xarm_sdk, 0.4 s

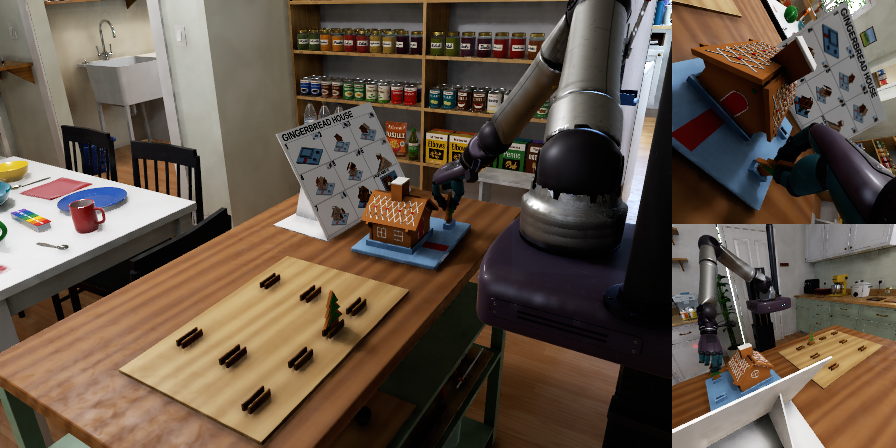R 426 -432 80, 3 -31 -95, 99 10 0, 3, tips 15 37 124, 23 55 125, 7 54 126, -9 38 59, -21 40 54. Base. Camera -75 803 629, 52 -75 -41, -83 -55 -4
arm.set_servo_cartesian([425.7, -431.9, 80.2, 179.8, 18.5, 95.8])
arm.set_gripper_position(22)
arm.move_thumb(15.2, 37.4, 124.5)
arm.move_index(23.3, 55.4, 125.1)
arm.move_middle(6.7, 54.5, 125.6)
arm.move_ring(-9.3, 37.9, 59.0)
arm.move_little(-20.7, 39.6, 54.3)
base.move(0.0, 0.0, 0.0)

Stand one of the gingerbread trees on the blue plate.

arm.set_servo_cartesian([425.8, -434.9, 71.6, 180.0, 16.0, 95.9])
arm.set_gripper_position(0)
arm.move_thumb(16.1, 49.2, 120.5)
arm.move_index(22.4, 50.6, 123.4)
arm.move_middle(6.1, 49.0, 123.0)
arm.move_ring(-9.5, 37.8, 58.9)
arm.move_little(-20.9, 39.6, 54.7)
base.move(0.0, 0.2, 0.0)
